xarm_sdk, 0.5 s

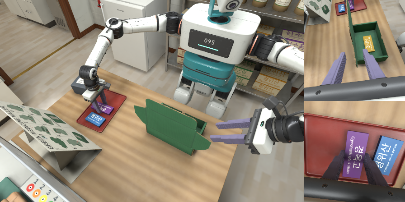R 544 -411 821, 0 0 -100, 99 12 0, 49. L 540 190 1076, 0 -70 -71, -100 0 0, 46. Base. Camera 904 176 1620, -52 -36 -77, -53 85 -4
right.set_servo_cartesian([544.1, -411.5, 820.5, -180.0, -0.1, 97.0])
right.set_gripper_position(326)
left.set_servo_cartesian([540.5, 189.7, 1075.9, 180.0, -44.7, -89.9])
left.set_gripper_position(302)
base.move(0.0, 0.0, 0.0)

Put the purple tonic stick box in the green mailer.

right.set_servo_cartesian([544.2, -411.5, 866.1, -180.0, -0.1, 97.0])
right.set_gripper_position(266)
left.set_servo_cartesian([540.3, 189.7, 1076.0, 180.0, -44.7, -90.0])
